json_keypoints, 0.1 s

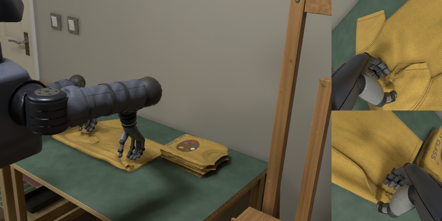R 550 -22 48, -44 0 -90, 90 0 -44, 41, tips 15 19 124, 21 75 125, 4 75 125, -12 76 122, -28 77 109. L 617 298 41, -38 0 -93, -93 0 38, 41, tips 15 -19 124, 21 -75 126, 4 -75 125, -12 -75 122, -28 -77 110. Base. Camera -517 -1084 858, 72 58 -38, 64 -77 3
{"right": {"points": [602.3, -22.4, 156.3, 522.5, -22.1, 61.7, 577.4, -22.1, 35.0], "thumb": [14.9, 18.7, 124.3], "index": [21.1, 74.6, 125.4], "middle": [4.1, 74.9, 125.3], "ring": [-12.3, 75.6, 121.8], "little": [-27.8, 76.9, 109.1]}, "left": {"points": [662.2, 297.4, 152.3, 588.5, 297.6, 52.8, 644.9, 297.5, 29.7], "thumb": [15.1, -18.8, 124.4], "index": [21.2, -75.1, 125.5], "middle": [4.0, -74.5, 125.2], "ring": [-12.4, -75.4, 121.8], "little": [-27.6, -77.0, 109.7]}, "base": [0.0, 0.0, 0.000]}

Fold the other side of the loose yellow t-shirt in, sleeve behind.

{"right": {"points": [593.0, -10.3, 162.2, 522.2, -9.8, 60.5, 579.8, -9.8, 39.0], "thumb": [14.7, 18.2, 124.6], "index": [21.2, 75.2, 125.6], "middle": [3.8, 75.5, 125.0], "ring": [-12.3, 75.7, 121.8], "little": [-28.0, 76.5, 109.3]}, "left": {"points": [655.7, 296.7, 153.6, 587.1, 297.0, 50.5, 644.8, 296.9, 30.2], "thumb": [15.0, -18.2, 124.3], "index": [20.8, -75.1, 125.2], "middle": [4.0, -74.2, 125.2], "ring": [-12.3, -74.8, 121.7], "little": [-27.6, -76.2, 109.8]}}
